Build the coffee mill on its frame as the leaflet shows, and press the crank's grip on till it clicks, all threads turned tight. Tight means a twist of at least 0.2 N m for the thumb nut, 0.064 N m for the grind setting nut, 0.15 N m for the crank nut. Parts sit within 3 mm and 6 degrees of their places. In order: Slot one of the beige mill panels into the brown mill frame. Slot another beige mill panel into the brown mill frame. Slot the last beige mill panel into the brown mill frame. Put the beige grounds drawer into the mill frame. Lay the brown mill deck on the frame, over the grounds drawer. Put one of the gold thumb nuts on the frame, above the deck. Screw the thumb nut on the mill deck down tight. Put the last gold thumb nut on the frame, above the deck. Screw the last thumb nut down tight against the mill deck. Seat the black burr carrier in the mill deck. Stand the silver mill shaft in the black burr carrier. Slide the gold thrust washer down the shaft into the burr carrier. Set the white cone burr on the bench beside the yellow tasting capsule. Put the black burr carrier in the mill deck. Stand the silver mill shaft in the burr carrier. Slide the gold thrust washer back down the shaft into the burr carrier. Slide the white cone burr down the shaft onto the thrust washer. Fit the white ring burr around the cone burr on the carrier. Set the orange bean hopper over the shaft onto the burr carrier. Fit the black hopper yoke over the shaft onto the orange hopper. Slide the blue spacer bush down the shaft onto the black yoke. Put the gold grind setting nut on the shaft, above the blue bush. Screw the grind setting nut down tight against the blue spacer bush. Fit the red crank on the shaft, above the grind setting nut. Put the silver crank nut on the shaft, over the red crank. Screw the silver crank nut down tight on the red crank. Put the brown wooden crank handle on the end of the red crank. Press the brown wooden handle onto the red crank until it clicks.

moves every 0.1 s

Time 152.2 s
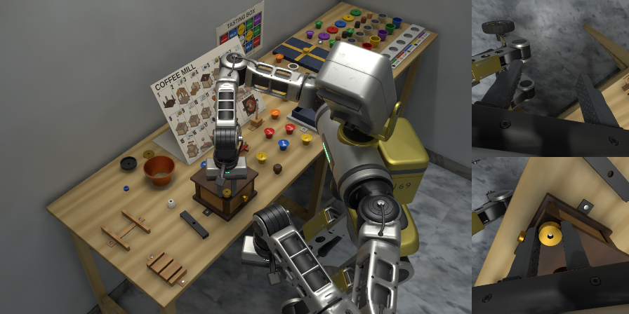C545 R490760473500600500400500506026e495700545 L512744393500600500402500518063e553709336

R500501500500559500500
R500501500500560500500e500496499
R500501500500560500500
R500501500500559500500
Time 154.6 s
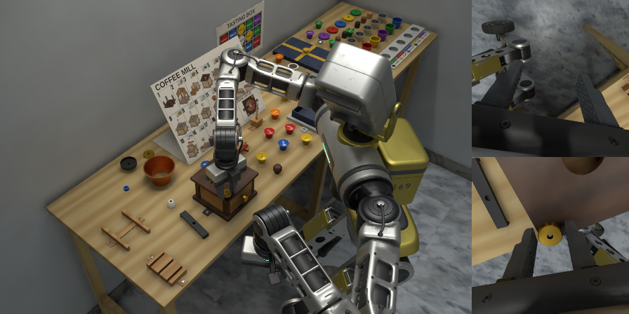C545 R490760473500600500571500571034e496696544 L512744393500600500402500518063e553709336

R500500500500441500500
R500500500500441500500
R499500500500441500500e500500501
R500500500500440500500
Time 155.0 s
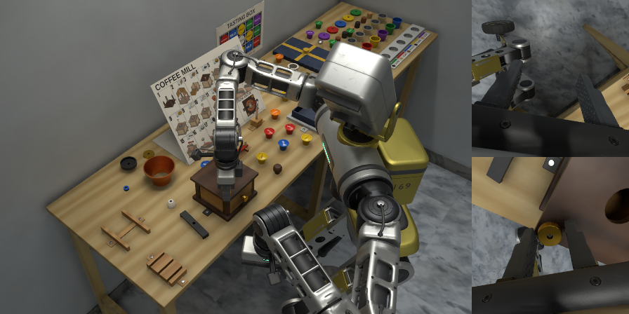C545 R489760473500600500490500599034e496697545 L512744393500600500402500518063e553709336

R500500500500440500500
R500500500500440500500
R500500500500441500500
R500500500500441500500
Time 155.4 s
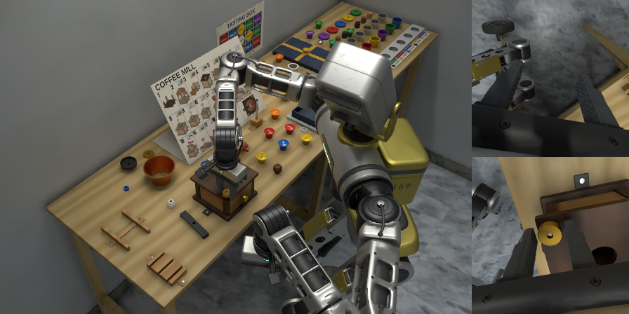C545 R490760473500600500416500554034e495699545 L512744393500600500402500518063e553709336

R500500500500441499500e500500501
R500500500500441499500
R500500500500440500500
R500501500499440500500
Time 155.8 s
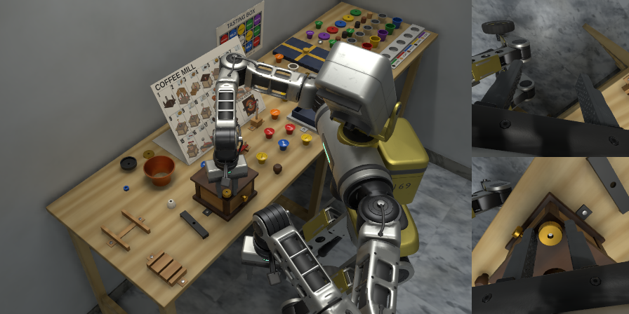C545 R490760473500600500405500467034e495700545 L512744393500600500402500518063e553709336

R500500500500441500500
R500500500500441500500
R500500500500440500500e500500500
R500500500500441500500
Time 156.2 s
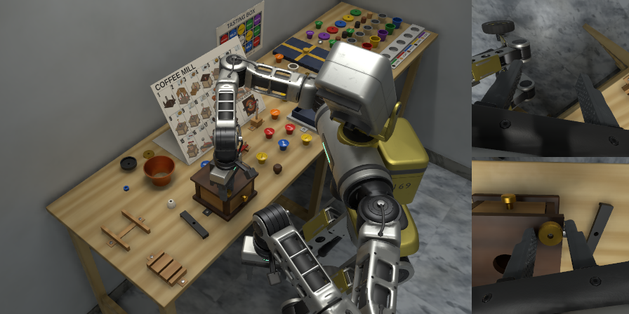C545 R489760473500600500466500406034e495701545 L512744393500600500402500518063e553709336

R500500500500441500500
R500500500500440500500
R500500500500440500500
R500500500500441500500
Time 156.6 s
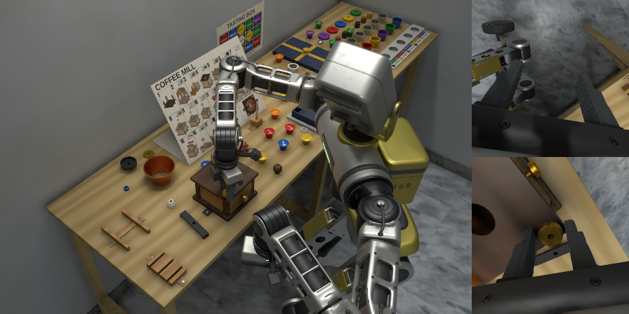C545 R490760473500600500552500415034e495703545 L512744393500600500402500518063e553709336

R500500500500441500500e500499499
R500500500500441500500
R500500500500454500466
R500500500500478500500
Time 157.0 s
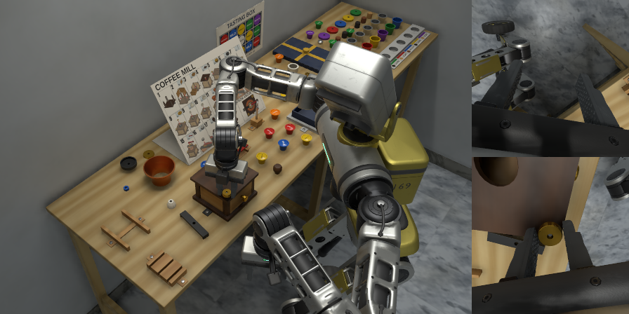C545 R490760473500600500596500472026e495703545 L512744393500600500402500518063e553709336

hold
hold
R500500500500513500500
R500500500500537500500
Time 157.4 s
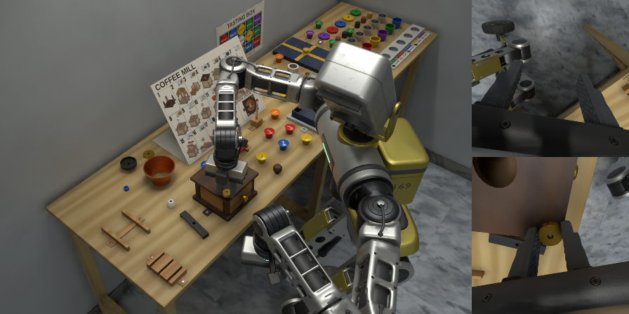C545 R490760473500600500591500459026e495703545 L512744393500600500402500518063e553709336

R500500500500554500500
R500500500500559500500e500497499
R500500500500559500500
R500500500500559500500
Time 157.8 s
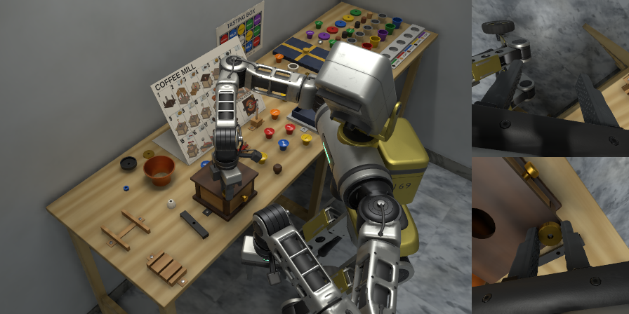C545 R490760473500600500527500404026e495702545 L512744393500600500402500518063e553709336

R500500500500559500500e500496498
R500500500500560500500
R500500500500560500500
R500500500500559500500
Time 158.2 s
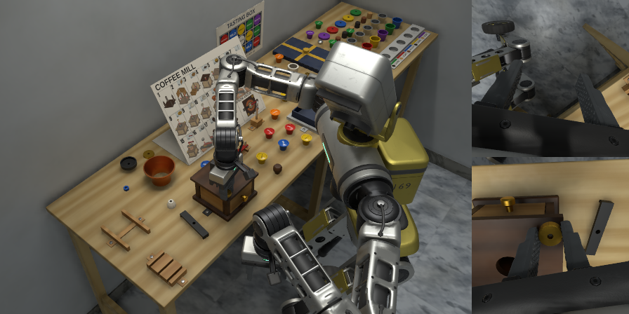C545 R490760473500600500442500419026e495701545 L512744393500600500402500518063e553709336

R500500500500559500500e500497499
R500500500500560500500
R500500500500560500500
R500500500500559500500e500497499
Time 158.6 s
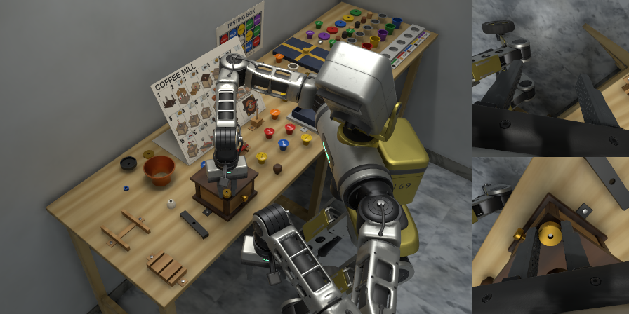C545 R490760473500600500400500495026e495701545 L512744393500600500402500518063e553709336

R500500500500559500500
R500500500500560500500
R500500500500560500500e501494501
R500500500500559500500
